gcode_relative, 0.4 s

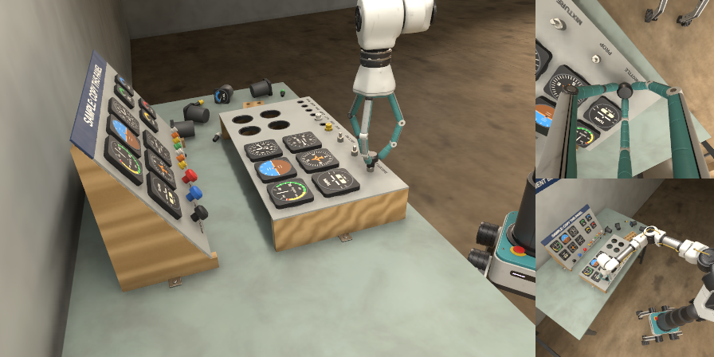R 582 -385 925, 2 2 -100, 41 91 3, 28, tips 0 -20 197, 18 11 199, -17 10 199. Base. Camera 1369 -91 1392, -68 -51 -53, -55 83 -8

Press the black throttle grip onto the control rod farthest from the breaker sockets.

G91 G1 X-0.5 Y-0.2 Z29.7 A0.0 B0.0 C0.0 S32.1
M100 (thumb) 0.0 -5.4 0.8
M100 (index) 4.0 2.5 0.3
M100 (middle) -5.0 2.7 0.7
